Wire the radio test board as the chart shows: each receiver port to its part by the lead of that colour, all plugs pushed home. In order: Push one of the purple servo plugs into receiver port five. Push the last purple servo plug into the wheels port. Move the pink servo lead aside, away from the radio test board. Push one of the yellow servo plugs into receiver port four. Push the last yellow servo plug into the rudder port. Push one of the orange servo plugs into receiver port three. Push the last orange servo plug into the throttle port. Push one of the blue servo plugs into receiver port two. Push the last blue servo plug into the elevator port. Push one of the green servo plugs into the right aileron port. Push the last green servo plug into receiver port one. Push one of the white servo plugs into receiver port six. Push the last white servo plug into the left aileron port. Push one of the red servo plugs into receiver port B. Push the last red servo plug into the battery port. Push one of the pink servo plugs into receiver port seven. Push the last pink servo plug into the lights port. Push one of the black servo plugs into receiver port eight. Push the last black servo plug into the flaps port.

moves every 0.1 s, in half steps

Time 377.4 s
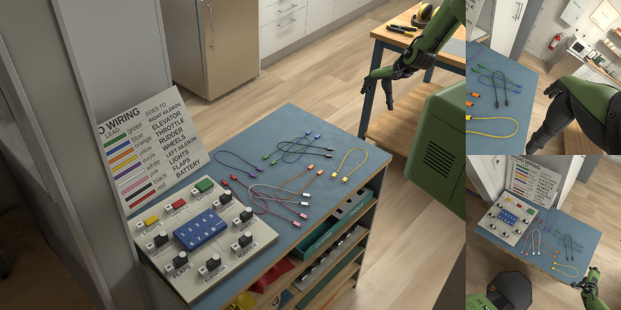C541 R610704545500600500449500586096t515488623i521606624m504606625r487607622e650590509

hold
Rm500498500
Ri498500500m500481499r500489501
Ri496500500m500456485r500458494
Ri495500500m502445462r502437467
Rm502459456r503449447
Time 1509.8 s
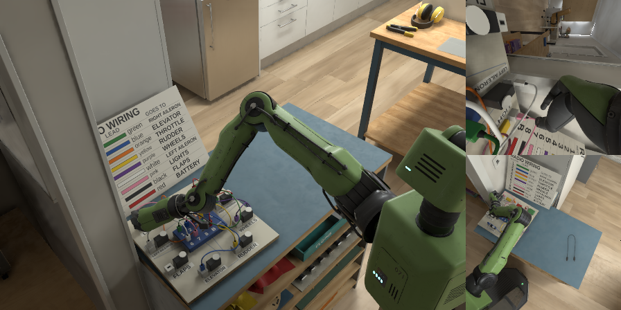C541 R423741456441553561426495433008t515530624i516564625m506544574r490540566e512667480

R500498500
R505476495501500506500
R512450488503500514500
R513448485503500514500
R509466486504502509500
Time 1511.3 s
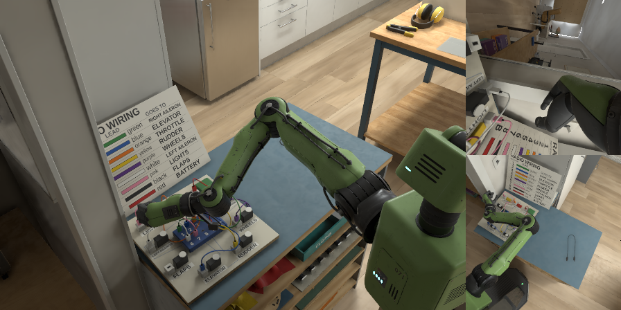C541 R431725449435542563427486433008t515531624i516564625m506544574r490540566e522679489

hold
hold
hold
hold
R500496500
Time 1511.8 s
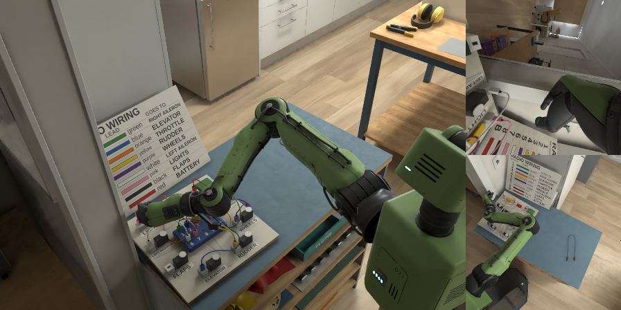C541 R431725449434542563427487433008t515531624i516564625m506544574r490540566e522679489

R500486498e500488500
R500468498e500472500
R500454500e500460502
R500452500e502456502
R500460500e500460502
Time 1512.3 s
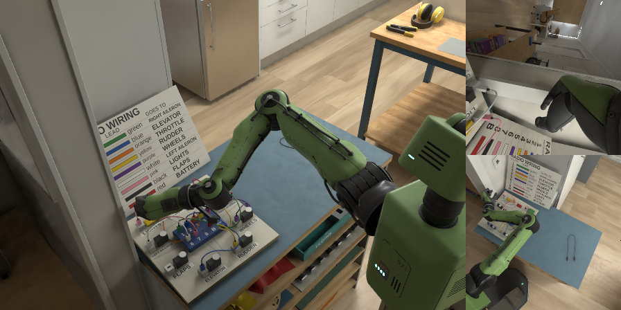C541 R430717448434542563427486433008t515531624i516564625m506544574r490540566e522672489

R500476500e500476500
hold
hold
hold
B497500495
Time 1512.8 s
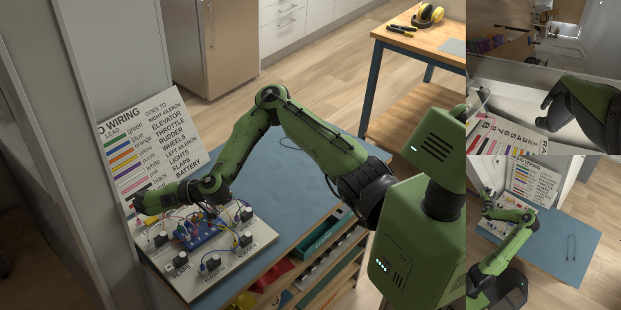C541 R430714449434542563427486433008t515531624i516564625m506544574r490540566e522669489

B489500484
B477501468
R507496505 B466501453
R509496506 B457502441
B451503432
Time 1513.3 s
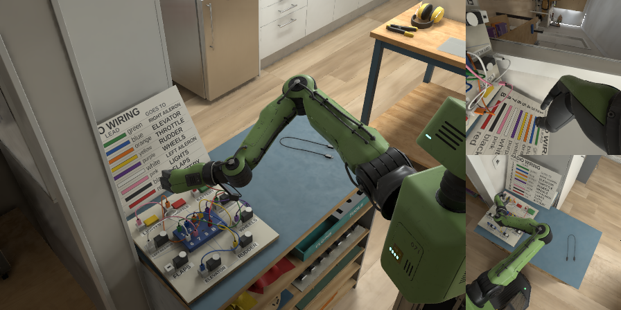C541 R451715474443542571419487442008t515531624i516564625m506544574r490540566e547669503

R502498500 B446504425
R502498500 B445504424
B446504427
B450503432
B457503441
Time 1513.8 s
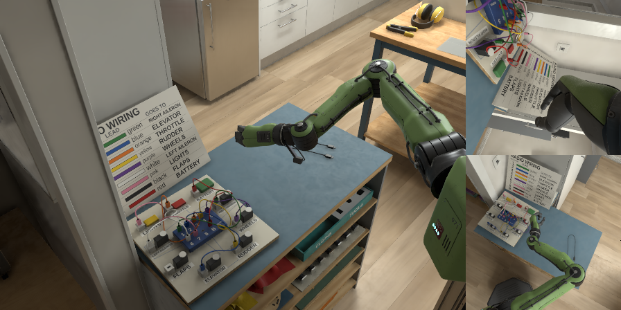C541 R506714519463542583407486465008t515531624i516564625m506544574r490540566e606671522

B466502453
R495500497 B476501469
B487501486
R493502495
hold
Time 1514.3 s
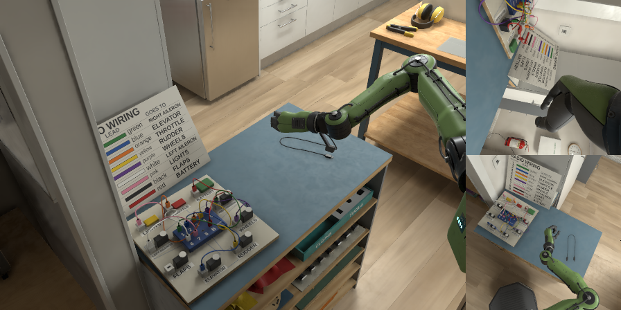C541 R530714532471542586404486475008t515531624i516564625m506544574r490540566e629669525

hold
hold
hold
hold
hold
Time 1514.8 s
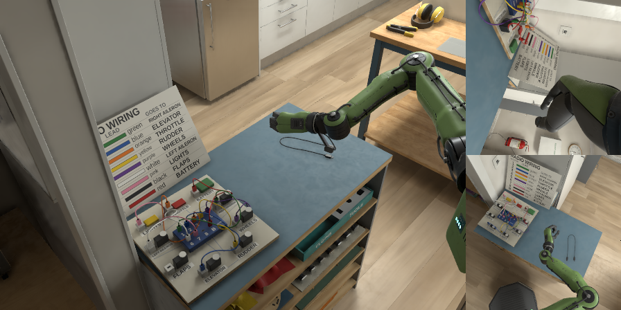C541 R529714532472542586404486475008t515531624i516564625m506544574r490540566e628668525

hold
Rt499497501i499503501
Rt500487503i499515503
Rt500472502i499527502
Rt500464499i499535498
